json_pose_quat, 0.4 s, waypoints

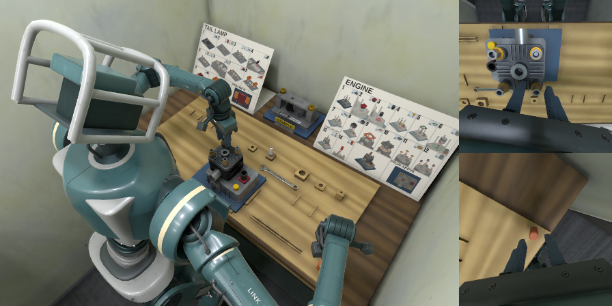R 274 -456 82, 0 0 -100, -73 -69 0, 35. L 376 9 200, 0 0 -100, 23 97 0, 35. Base. Camera -91 -494 947, 45 46 -77, 66 -75 -7
{"right": {"position": [0.274, -0.456, 0.082], "rotation": [0.002, 0.919, -0.395, 0.001], "gripper": 0.035}, "left": {"position": [0.376, 0.009, 0.200], "rotation": [0.000, 0.118, 0.993, 0.002], "gripper": 0.035}, "base": [0.000, 0.000, 0.000]}

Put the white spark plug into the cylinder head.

{"right": {"position": [0.273, -0.456, 0.082]}, "left": {"position": [0.377, 0.008, 0.216], "rotation": [0.000, 0.106, 0.994, 0.002]}}
